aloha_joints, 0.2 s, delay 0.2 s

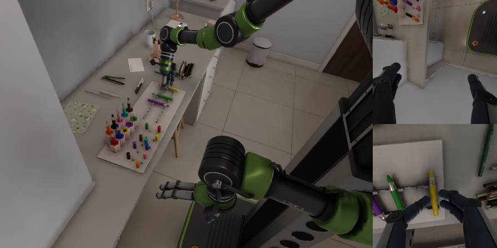R joints 27 30 38 30 -90 60, 528 -404 38, -10 -7 -99, -1 -100 7, 16, tips 0 -17 145, 12 16 146, -12 17 146. L joints 1 -42 140 0 -110 0, 246 221 206, 47 0 -88, -88 0 -47, 126, tips 0 75 145, 12 -74 147, -12 -74 147. Torso joints 740. Base. Camera 231 463 785, 13 -65 -75, -95 -31 11
[0.010, -0.730, 2.438, 0.000, -1.916, -0.009, 1.00, 0.000, 0.075, 0.145, 0.012, -0.074, 0.147, -0.012, -0.074, 0.147, 0.471, 0.526, 0.664, 0.515, -1.576, 1.043, 0.13, 0.000, -0.017, 0.145, 0.012, 0.016, 0.146, -0.012, 0.017, 0.146, 0.740, 0.000, 0.000, 0.000]

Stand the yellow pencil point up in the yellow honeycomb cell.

[0.009, -0.731, 2.438, 0.000, -1.916, -0.008, 1.00, 0.000, 0.075, 0.145, 0.012, -0.074, 0.147, -0.012, -0.074, 0.147, 0.471, 0.555, 0.585, 0.516, -1.533, 1.017, 0.06, 0.000, -0.013, 0.145, 0.012, 0.011, 0.146, -0.012, 0.013, 0.146, 0.740, 0.000, 0.000, 0.000]
